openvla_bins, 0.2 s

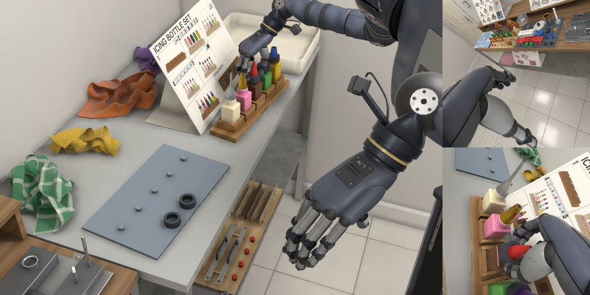R 99 -225 1704, 1 79 62, -90 27 -34, 35, tips 14 20 124, 24 70 125, 6 70 125, -10 40 59, -21 40 54. L 146 119 757, 0 79 61, 90 -27 34, 96, tips 15 12 123, 21 -106 124, 4 -106 125, -13 -107 122, -28 -104 102. Camera 997, 0 -79 -62

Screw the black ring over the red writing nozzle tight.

129 128 129 128 190 176 52 128 129 128 128 127 128 128 127 128 128 128 127 128 129 127 128 128 128 128 128 128 255 128 128 128 128 128 128 128 128 128 128 128 128 128 128 128
